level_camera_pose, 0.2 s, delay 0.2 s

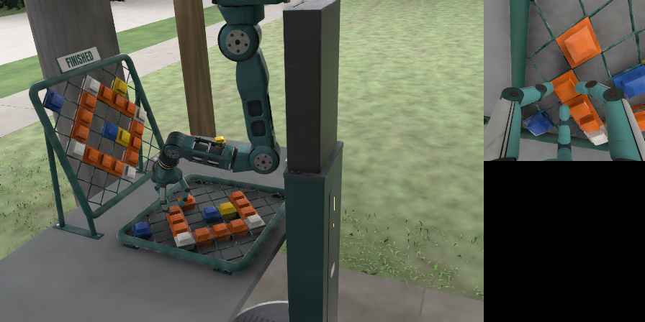R -285 745 1257, 0 100 0, 75 0 -67, 41, tips 0 -29 152, 25 14 152, -26 15 152. Base. Camera 803, -3 43 90, 100 7 0
R429686564500600500575500433041t500500500i500500500m500500500 B500500500

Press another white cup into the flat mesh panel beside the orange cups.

R437680578500600500561500421061t500490501i509505501m492504501
